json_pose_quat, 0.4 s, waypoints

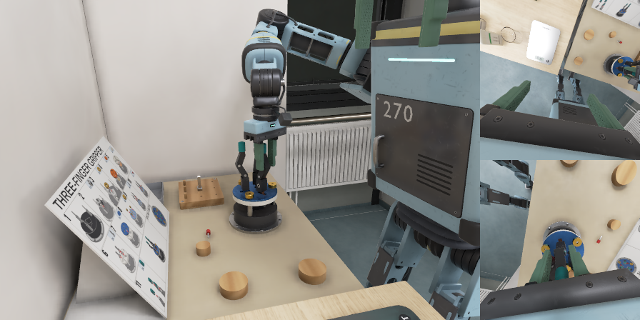R 380 -174 188, 1 1 -100, 91 42 1, 34. L 336 183 481, 0 0 -100, 0 -100 0, 110. Base. Camera 663 554 473, -26 -91 -33, -96 29 -4
{"right": {"position": [0.380, -0.174, 0.188], "rotation": [0.002, 0.541, 0.841, 0.004], "gripper": 0.034}, "left": {"position": [0.336, 0.183, 0.481], "rotation": [0.000, -1.000, 0.000, 0.001], "gripper": 0.110}, "base": [0.000, 0.000, 0.000]}

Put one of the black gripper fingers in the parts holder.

{"right": {"position": [0.380, -0.173, 0.184], "rotation": [0.001, 0.541, 0.841, 0.004], "gripper": 0.000}, "left": {"position": [0.336, 0.184, 0.481]}}
